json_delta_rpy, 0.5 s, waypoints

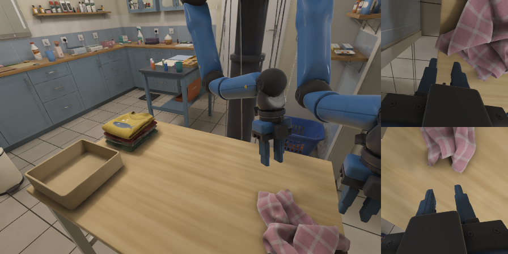R 472 173 901, 23 18 -96, 64 -77 1, 36. L 581 346 897, 8 -2 -100, -16 -99 0, 28. Base. Camera 942 127 1284, -77 -35 -53, -39 92 -5

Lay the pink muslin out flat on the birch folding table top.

{"right": {"position": {"x": 27.2, "y": 58.8, "z": -43.5}, "rotation": {"roll": -0.8, "pitch": 1.2, "yaw": -2.7}}, "left": {"position": {"x": 8.9, "y": 11.0, "z": -45.9}, "rotation": {"roll": 1.6, "pitch": 4.2, "yaw": 4.6}}, "base": {"forward": 0.0, "left": -0.1, "turn_left": 0.0}}
